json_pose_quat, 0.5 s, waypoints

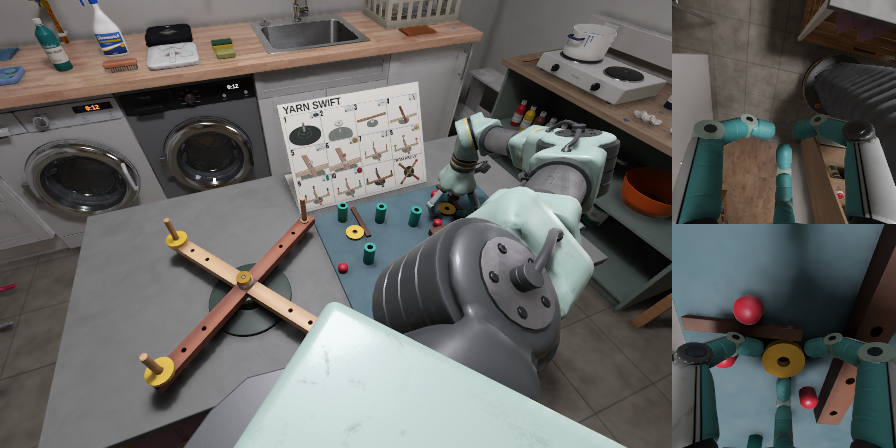R 107 -772 9, 0 0 -100, -45 89 0, 50, tips 0 -33 134, 28 16 134, -29 16 134. L 381 317 295, 0 0 -100, 3 -100 0, 22, tips 0 19 133, 17 -10 133, -16 -9 133. Base. Head -61 47. Camera 62 -71 634, 33 -59 -73, -87 -49 0
{"right": {"position": [0.107, -0.772, 0.009], "rotation": [0.002, 0.230, -0.973, -0.002], "gripper": 0.050, "thumb": [0.000, -0.033, 0.134], "index": [0.028, 0.016, 0.134], "middle": [-0.029, 0.016, 0.134]}, "left": {"position": [0.381, 0.317, 0.295], "rotation": [0.000, -1.000, -0.013, 0.002], "gripper": 0.022, "thumb": [0.000, 0.019, 0.133], "index": [0.017, -0.010, 0.133], "middle": [-0.016, -0.009, 0.133]}, "base": [0.000, 0.000, 0.000], "head": [-1.057, 0.820]}

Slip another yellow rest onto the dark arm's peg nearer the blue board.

{"right": {"rotation": [0.002, 0.230, -0.973, -0.001], "gripper": 0.040, "thumb": [0.000, -0.028, 0.133], "index": [0.025, 0.014, 0.133], "middle": [-0.024, 0.014, 0.132]}, "left": {"index": [0.017, -0.009, 0.133], "middle": [-0.016, -0.010, 0.133]}}
